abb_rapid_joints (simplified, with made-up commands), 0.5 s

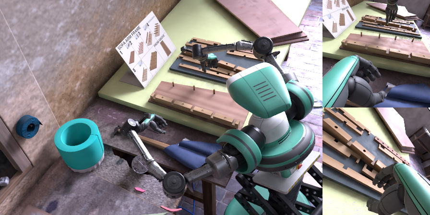R joints 145 21 -118 74 90 -106 119, 657 -197 150, -3 -3 -100, 20 -98 2, 36, tips 15 21 124, 21 72 125, 4 72 125, -13 73 121, -27 75 110. L joints 100 78 -60 91 138 -89 -12, 499 295 172, -48 -46 -75, -70 71 1, 31, tips 15 -24 124, 22 -70 126, 4 -70 125, -13 -71 121, -27 -72 109. Torso joints 61. Base. Camera -406 944 1445, 57 -41 -71, -68 -73 -12
T_ROB_R: MoveAbsJ [144.7,21.1,-117.7,73.6,89.8,-106.3,118.5], v10, fine, tool0;
T_ROB_R: g_MoveTo 35.9;
T_ROB_R: Set_thumb [14.8,21.5,124.3];
T_ROB_R: Set_index [21.0,72.3,125.1];
T_ROB_R: Set_middle [3.9,72.5,125.4];
T_ROB_R: Set_ring [-12.7,73.0,121.4];
T_ROB_R: Set_little [-27.3,74.6,109.6];
T_ROB_L: MoveAbsJ [100.1,77.8,-60.2,90.6,137.7,-88.7,-12.0], v10, fine, tool0;
T_ROB_L: g_MoveTo 31.2;
T_ROB_L: Set_thumb [14.8,-23.7,124.4];
T_ROB_L: Set_index [21.5,-69.5,125.9];
T_ROB_L: Set_middle [3.6,-70.2,125.1];
T_ROB_L: Set_ring [-13.0,-70.6,121.2];
T_ROB_L: Set_little [-27.1,-72.4,109.0];
Set_torso [60.7];
Set_base [0.0,0.0,0.0];

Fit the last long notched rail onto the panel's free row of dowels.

T_ROB_R: MoveAbsJ [142.0,29.7,-121.2,62.7,82.9,-97.5,104.0], v300, fine, tool0;
T_ROB_R: g_MoveTo 36.0;
T_ROB_R: Set_thumb [14.6,21.4,124.3];
T_ROB_R: Set_index [21.1,72.9,124.9];
T_ROB_R: Set_middle [3.9,73.0,125.4];
T_ROB_R: Set_ring [-12.7,72.9,121.4];
T_ROB_L: MoveAbsJ [100.0,77.8,-60.2,90.5,137.7,-88.7,-12.1], v10, fine, tool0;
T_ROB_L: g_MoveTo 31.5;
T_ROB_L: Set_thumb [14.9,-23.9,124.4];
T_ROB_L: Set_middle [3.3,-70.4,125.2];
T_ROB_L: Set_ring [-13.0,-71.5,121.2];
T_ROB_L: Set_little [-27.2,-72.7,109.0];
